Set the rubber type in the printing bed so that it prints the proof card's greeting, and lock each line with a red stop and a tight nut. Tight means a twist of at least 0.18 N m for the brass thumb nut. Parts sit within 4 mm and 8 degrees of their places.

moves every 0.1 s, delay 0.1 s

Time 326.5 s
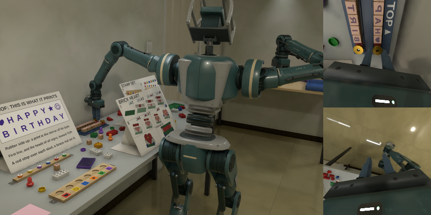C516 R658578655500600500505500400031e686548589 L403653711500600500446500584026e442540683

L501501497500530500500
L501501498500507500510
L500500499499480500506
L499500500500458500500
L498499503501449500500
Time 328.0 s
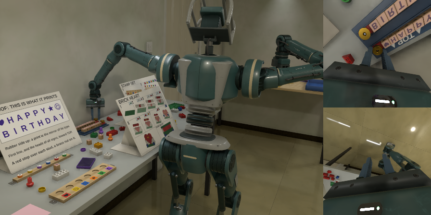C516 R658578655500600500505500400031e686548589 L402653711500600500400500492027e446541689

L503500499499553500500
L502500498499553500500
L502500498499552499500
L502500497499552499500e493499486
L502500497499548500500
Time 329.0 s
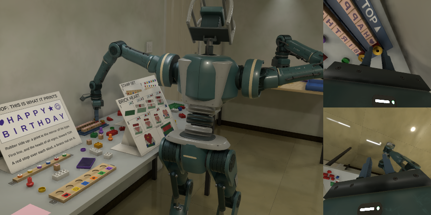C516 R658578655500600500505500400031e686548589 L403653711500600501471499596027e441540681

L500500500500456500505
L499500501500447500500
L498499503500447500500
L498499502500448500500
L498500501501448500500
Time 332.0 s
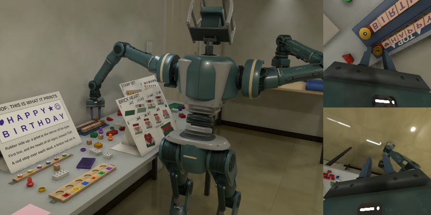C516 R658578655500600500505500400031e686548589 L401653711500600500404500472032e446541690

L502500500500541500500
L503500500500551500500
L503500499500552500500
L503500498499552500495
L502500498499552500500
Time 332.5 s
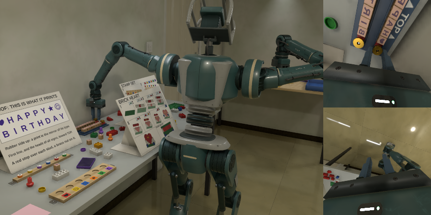C516 R658578655500600500505500400031e686548589 L402653711500600500413499548028e444540685

L502500497499553499500
L502500497499549499500
L501500497499530499500
L501500498500507500510
L501500499500480500505
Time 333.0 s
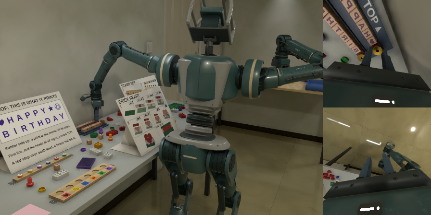C516 R658578655500600500505500400031e686548589 L403653711500600501469499595032e442540681

L499500502500458500500
L498500503500449500500
L498500502500448500500
L498499501500448500500
L498500501501448500500
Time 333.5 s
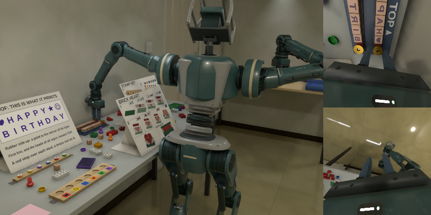C516 R658578655500600500505500400031e686548589 L402653711500600500411500545033e445540687

L498500501501448500500
L498500501500452500500
L499500500500470500500
L500500500500489500500
hold
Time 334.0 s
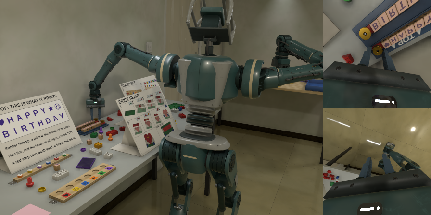C516 R658578655500600500505500400031e686548589 L402653711500600500405500470033e447541691

hold
hold
hold
L499500499
hold
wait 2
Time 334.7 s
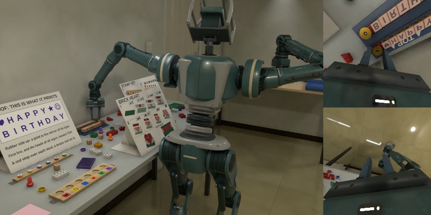C516 R658578655500600500505500400031e686548589 L401653711500600500404500471033e447541691

L501500500500522500491e496498492
L502500500500544500500
L502500499500551500500
L502500498499551500500
L502500498499552500495
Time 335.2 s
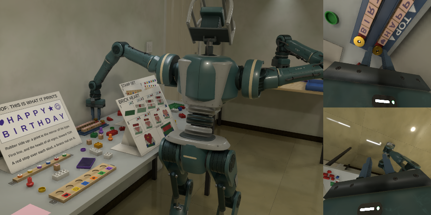C516 R658578655500600500505500400031e686548589 L402653711500600500408500540028e444540686

L502500497499552500500
L502500497499552500500
L502500496499549499500
L502500497499531499500
L501500497499507500510
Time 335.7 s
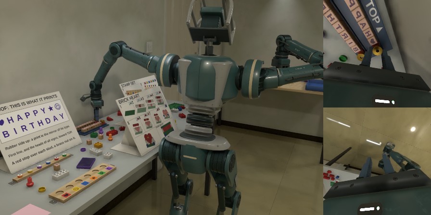C516 R658578655500600500505500400031e686548589 L403653711500600501470499595028e441540681

L501500499500479500505
L500500501500458500500
L498500502500449500500
L498500502500448500500
L498500502501448500500
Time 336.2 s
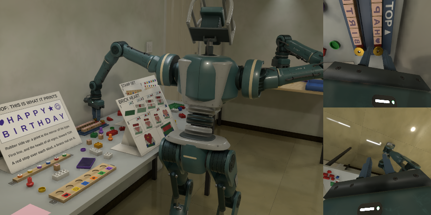C516 R658578655500600500505500400031e686548589 L403653711500600500416500554033e444540686

L498500501501447500500
L498500501501448500500
L498500501501452500500
L498500500500470500500
L499499500500493500491
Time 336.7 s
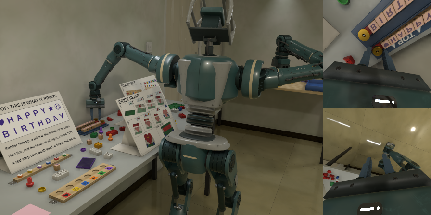C516 R658578655500600500505500400031e686548589 L401653711500600500404500472033e447541690

L501500500500520500500
L502500500500541500500
L502500499499551500500
L502500499499552500500
L503500499499552500500
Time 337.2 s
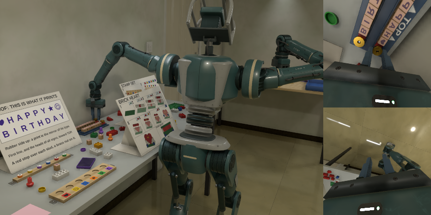C516 R658578655500600500505500400031e686548589 L402653711500600500408500540026e444540687

L503500498499552499500
L503500497499552499497
L503500497500549499500
L502500497500531499500
L502500498499507500506
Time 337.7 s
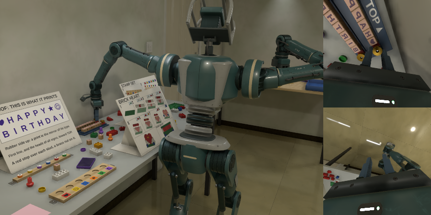C516 R658578655500600500505500400031e686548589 L403653711500600501470499595026e442540682

L501500499499480500500
L499500502501458500500
L499500502501449500500e503501507
L498500502500448500500
L498500501500448500500
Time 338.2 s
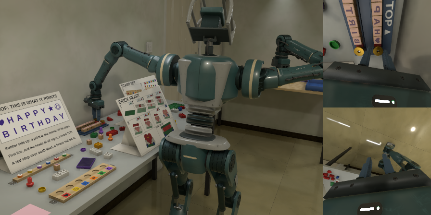C516 R658578655500600500505500400031e686548589 L402653711500600500411500545032e444540685

L498500501501448500500
L498500501501448500500
L498500500500451500500
L499500500500469500500
L500500501500493500491
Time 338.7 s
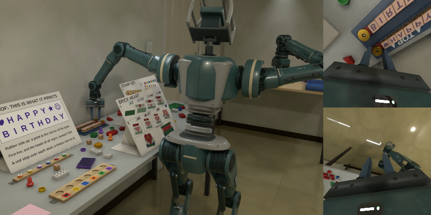C516 R658578655500600500505500400031e686548589 L401653711500600500404500472032e446541690

L501500500500521500500
L502500500500542500500
L502500499500551500500
L502500498499552500500
L502500498499552500500
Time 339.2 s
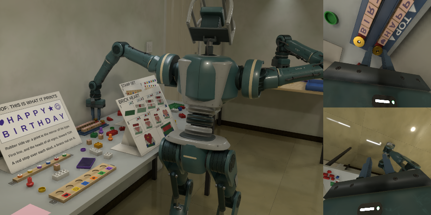C516 R658578655500600500505500400031e686548589 L402653711500600500408499540027e444540686

L502500497499552499500
L502500497499552499500
L502500496499549500500
L501500497499530500500
L501500497499511500500
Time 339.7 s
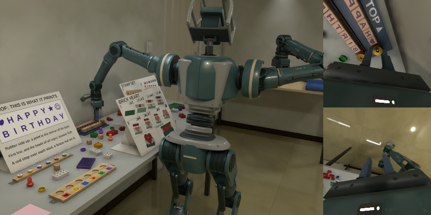C516 R658578655500600500505500400031e686548589 L403653711500600501471499596027e442540682

hold
hold
L501500499500477499510
L500500500500455499505
L498499502500447500500
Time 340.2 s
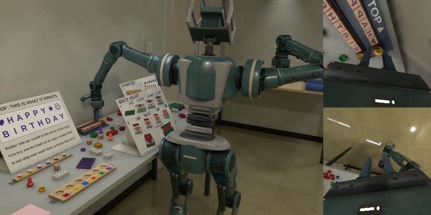C516 R658578655500600500505500400031e686548589 L403653711500600500435500576033e442540683

L498499503500448500500
L498500502500448500500
L498500501501448500500
L498500500501448500500
L498500500500452500500e503502506
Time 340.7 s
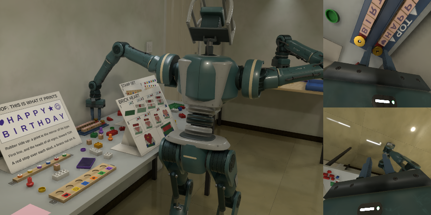C516 R658578655500600500505500400031e686548589 L402653711500600500400500498032e446541689

L498500500500469500500
L500500500500492500491
L501500500500520500500
L502500500500542500500
L502500500500551500500
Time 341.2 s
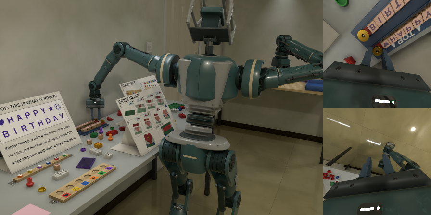C516 R658578655500600500505500400031e686548589 L402653711500600500400500501027e445541688

L502500499499553500500
L503500499499552500500
L503500498500552500500
L503500497500552499500
L502500497499549499500
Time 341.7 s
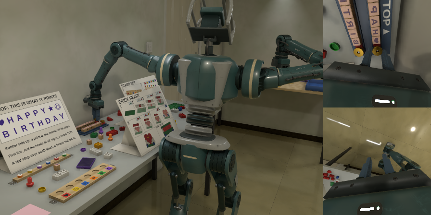C516 R658578655500600500505500400031e686548589 L403653711500600501446499584027e442540683

L502500497499530499500
L502500498499507500510
L501500499500480500505
L499499501500458500500
L498500502500449500500
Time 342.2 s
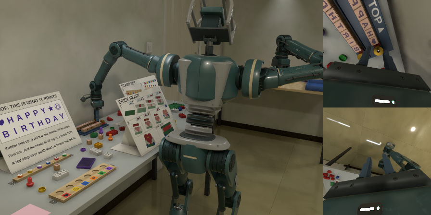C516 R658578655500600500505500400031e686548589 L403653711500600500435500576032e442540683

L498500502501448500500
L499500502501448500500
L498500501500447500500
L498500501500448500500
L498500501501452500500
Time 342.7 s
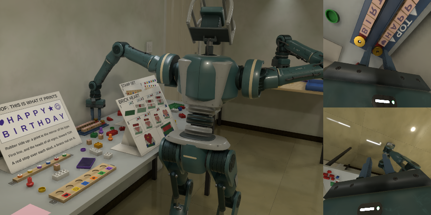C516 R658578655500600500505500400031e686548589 L402653711500600500401500488032e446541689

L499500500501470500500
L500500500500493500491
L501500500500520500500
L501500500500541500500
L502500499499551500500
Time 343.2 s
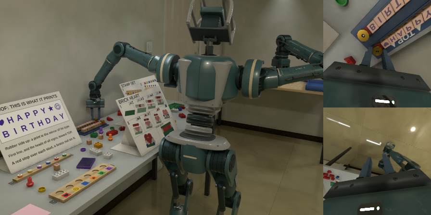C516 R658578655500600500505500400031e686548589 L402653711500600500400500502028e445541689

L502500499499552500500
L503500498499552500495
L503500498499552499500
L502500497499552499500
L502500496499549499500
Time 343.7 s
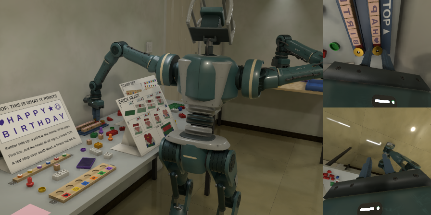C516 R658578655500600500505500400031e686548589 L403653711500600500446500584027e442540683

L502500497500531500500
L502500498500507500510
L501500499499480499505
L500500501500458499500
L498500502500449500500e503501506
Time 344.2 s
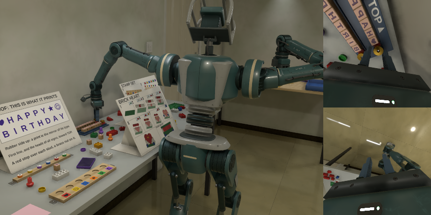C516 R658578655500600500505500400031e686548589 L403654711500600500435500576033e443540684

L498499502500448500500
L498500502501448500500
L498500501501447501500
L498500501500448500500
L498500500500452500500
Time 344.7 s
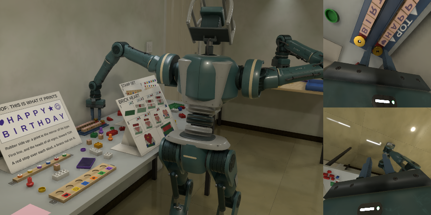C516 R658578655500600500505500400031e686548589 L402653711500600500400500497033e445541688

L498500500500470500500
L500500500500489500500
hold
hold
L501500500500522500491
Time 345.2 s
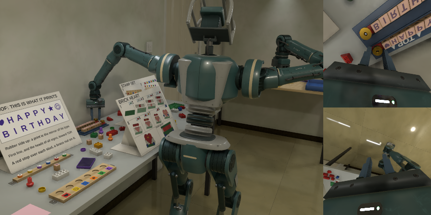C516 R658578655500600500505500400031e686548589 L401654711500600500404500471033e446541690

L501500500500544500500
L502500500500552500500
L502500499500552500500
L502500499499552500500
L503500498499552500495
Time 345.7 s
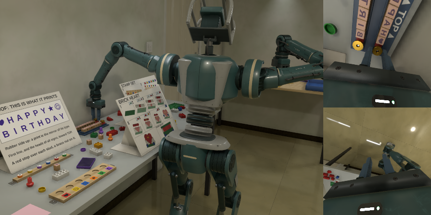C516 R658578655500600500505500400031e686548589 L402654711499600500424499565028e443540685

L502500497499552499500
L502500497499548499500
L502500497499530500500
L502500498500507500510
L501500499500480499505
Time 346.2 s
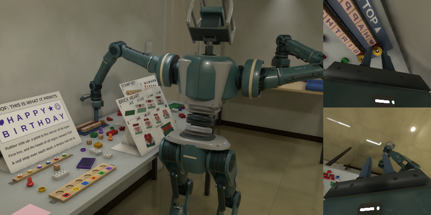C516 R658578655500600500505500400031e686548589 L403654711499600500469499595030e441540681

L500500501500459499500
L498500502500449500500
L498500502500447500500
L498499502501448500500
L498499501501448500500
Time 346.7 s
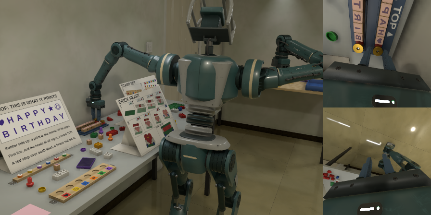C516 R658578655500600500505500400031e686548589 L402654711500600500404500527032e444541686

L498500501500448500500
L498500500500452500500
L499500500500470500500
L500500500500493500491
L501500500500520500500
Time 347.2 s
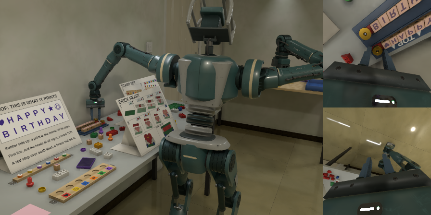C516 R658578655500600500505500400031e686548589 L401653711500600500404500473032e446542690

L502501500500541500500
L502501499500550500500
L502501499499552500500
L502501498499553500500
L502500497499553500500
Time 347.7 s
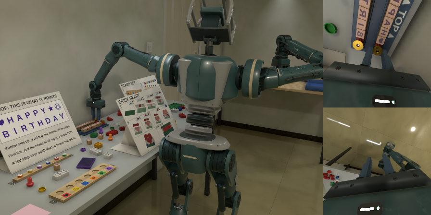C516 R658578655500600500505500400031e686548589 L402653711500600500418500557026e444540685

L502500497499552499500
L502501496499548499500
L502501497500530500500
L501501498500507500506
L501500499499480499500
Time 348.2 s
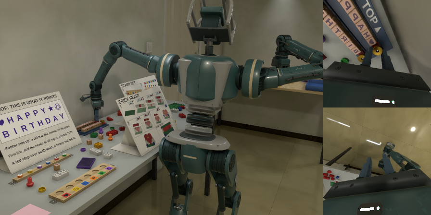C516 R658578655500600500505500400031e686548589 L403654711499600501469499595027e442540682

L500500500500458499500
L498499502500449500500e504501508
L498500502500447500500
L498500502500448500500
L497500501500448501500
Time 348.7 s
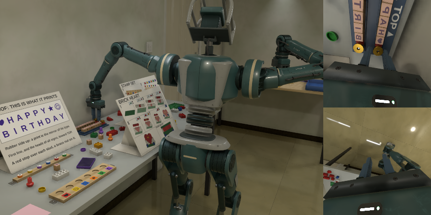C516 R658578655500600500505500400031e686548589 L402654711500600500407501536032e444541686

L498499501501448501500
L498500501501451500500
L499500500500470500500
L500500500500493500491
L501500500500520500500
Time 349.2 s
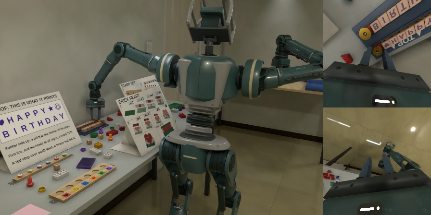C516 R658578655500600500505500400031e686548589 L401654711500600500404500472028e446541690

L502500500500541500500
L502500499500551500500
L502500499499552500500
L502500498499552500500
L502500497499552499500
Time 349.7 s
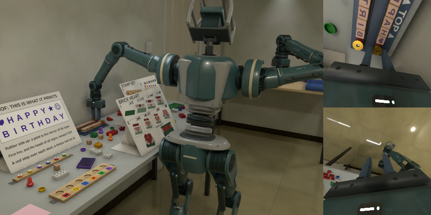C516 R658578655500600500505500400031e686548589 L402654711500600500424499565027e444540685

L502500497499552499500
L502500496499549500500
L502500497499531500500
hold
hold
